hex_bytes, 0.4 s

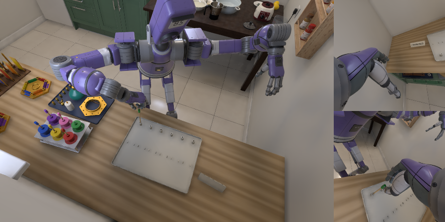R -109 753 533, 0 100 0, 93 0 37, 18, tips 15 29 124, 24 62 125, 7 63 125, -10 40 66. L 486 591 573, 0 100 0, -15 0 99, 96, tips 15 12 123, 21 -106 124, 4 -106 125, -13 -107 122. Base. Camera 944, 4 83 56, 100 -5 0

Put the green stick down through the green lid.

8017F596C800800800F2180284D8068017A78088007B0807800800800800800800800800800000800800800800800800800800800800800800800800800
